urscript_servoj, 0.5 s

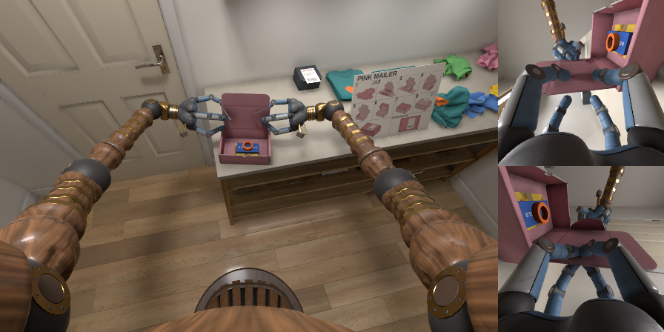R joints 34 46 -64 53 123 -75 -53, 784 -61 968, 2 98 -18, 71 11 69, 8, tips 0 -16 172, 12 -6 170, -1 12 170, -12 2 170. L joints 37 51 -73 48 134 -77 -60, 788 112 970, 1 -98 -17, -69 12 -71, 65, tips 0 42 178, 41 0 177, 0 -42 178, -41 0 178. Torso joints 449. Base. Head 0 58. Camera 108 0 1679, 53 0 -85, 0 -100 0
servoj([0.6014, 0.7942, -1.1225, 0.9213, 2.1472, -1.3050, -0.9233]) # right
rq_move(244) # right
set_thumb([0.000, -0.016, 0.172]) # right
set_index([0.012, -0.006, 0.170]) # right
set_middle([-0.001, 0.012, 0.170]) # right
set_ring([-0.012, 0.002, 0.170]) # right
servoj([0.6507, 0.8925, -1.2809, 0.8300, 2.3309, -1.3494, -1.0451]) # left
rq_move(170) # left
set_thumb([0.000, 0.042, 0.178]) # left
set_index([0.041, 0.000, 0.177]) # left
set_middle([0.000, -0.042, 0.178]) # left
set_ring([-0.041, 0.000, 0.178]) # left
set_torso([0.449])
set_base([0.000, 0.000, 0.0000])
set_head([-0.0009, 1.0115])

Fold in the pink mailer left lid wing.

servoj([0.6011, 0.7921, -1.1221, 0.9237, 2.1484, -1.3032, -0.9236]) # right
rq_move(255) # right
set_thumb([0.000, -0.010, 0.168]) # right
set_index([0.001, 0.000, 0.163]) # right
set_middle([0.001, 0.002, 0.164]) # right
set_ring([-0.001, 0.000, 0.163]) # right
servoj([0.6513, 0.8768, -1.2791, 0.8688, 2.3159, -1.3118, -1.0228]) # left
rq_move(227) # left
set_thumb([0.000, 0.024, 0.171]) # left
set_index([0.015, 0.000, 0.167]) # left
set_middle([0.000, -0.016, 0.168]) # left
set_ring([-0.016, 0.000, 0.168]) # left
